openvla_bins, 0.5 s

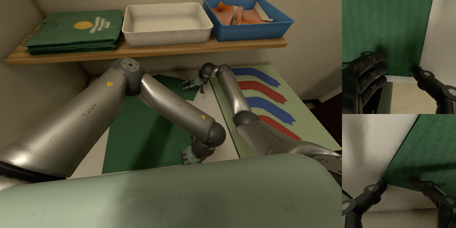R 189 -210 870, -5 11 99, -99 9 -6, 36, tips 0 -27 144, 23 103 129, 0 26 146, -23 99 132. L 111 226 607, 0 51 86, 99 -9 6, 36, tips 0 28 145, 23 -26 147, 0 -26 147, -23 -26 147. Base. Head -6 59. Camera 1413, 0 -52 -86

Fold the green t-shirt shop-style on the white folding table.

127 129 133 128 128 128 73 128 128 128 128 128 128 128 128 128 128 128 128 128 130 132 128 128 128 73 128 128 128 128 128 128 128 128 128 128 128 128 128 128 128 128 128
